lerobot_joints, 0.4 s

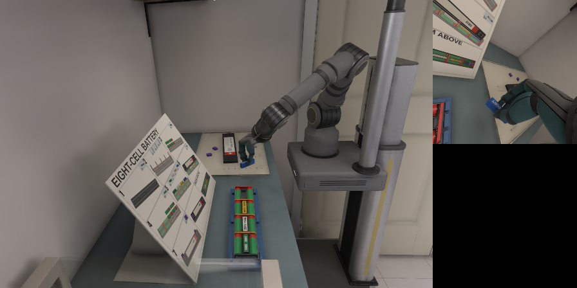R joints -110 30 -67 110 -13 63 102, 362 223 947, 2 -3 -100, 62 -78 4, 7, tips 13 30 105, 18 49 105, 3 50 105. Torso joints 511. Base. Camera 373 1068 1389, 10 -91 -41, -100 -8 -6
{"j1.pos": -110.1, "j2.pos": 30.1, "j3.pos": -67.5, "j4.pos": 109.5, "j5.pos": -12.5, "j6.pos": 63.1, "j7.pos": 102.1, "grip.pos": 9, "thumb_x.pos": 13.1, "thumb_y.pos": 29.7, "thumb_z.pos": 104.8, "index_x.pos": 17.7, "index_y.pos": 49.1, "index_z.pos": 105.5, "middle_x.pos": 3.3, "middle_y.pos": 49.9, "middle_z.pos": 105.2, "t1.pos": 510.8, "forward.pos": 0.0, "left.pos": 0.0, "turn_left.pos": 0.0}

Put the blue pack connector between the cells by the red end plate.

{"j1.pos": -112.8, "j2.pos": 26.5, "j3.pos": -65.5, "j4.pos": 111.4, "j5.pos": -19.2, "j6.pos": 52.2, "j7.pos": 93.1, "grip.pos": 0, "thumb_x.pos": 14.2, "thumb_y.pos": 41.0, "thumb_z.pos": 101.4, "index_x.pos": 17.5, "index_y.pos": 41.5, "index_z.pos": 103.1, "middle_x.pos": 3.5, "middle_y.pos": 47.0, "middle_z.pos": 103.9, "t1.pos": 510.8, "forward.pos": -0.1, "left.pos": 0.0, "turn_left.pos": 0.0}
